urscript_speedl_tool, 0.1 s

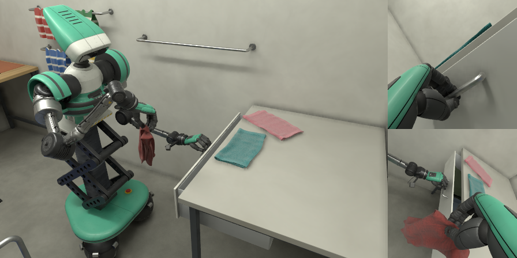R -218 576 1024, -1 100 1, 71 0 70, 1, tips 17 43 123, 19 61 126, 5 57 125, -12 53 122, -27 54 109. L 40 872 1273, 74 55 -39, -49 83 26, 0, tips 15 -44 122, 21 -51 124, 5 -48 123, -13 -50 122, -28 -59 110. Base. Camera 976, -2 50 87, 100 4 0

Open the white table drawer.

speedl(in_tool([0.000, 0.000, 0.000, 0.00, 0.00, 0.00]), a=5) # right
rq_move(255) # right
set_thumb([0.000, 0.000, 0.000]) # right
set_index([0.000, 0.000, 0.000]) # right
set_middle([0.000, 0.000, 0.000]) # right
set_ring([0.000, 0.000, 0.000]) # right
set_little([0.000, 0.000, 0.000]) # right
speedl(in_tool([0.003, 0.055, -0.077, 0.00, 0.00, 0.00]), a=5) # left
rq_move(255) # left
set_thumb([0.000, 0.000, 0.000]) # left
set_index([0.000, 0.000, 0.000]) # left
set_middle([0.000, 0.000, 0.000]) # left
set_ring([0.000, 0.000, 0.000]) # left
set_little([0.000, 0.000, 0.000]) # left
set_base([0.000, 0.000, 0.00])
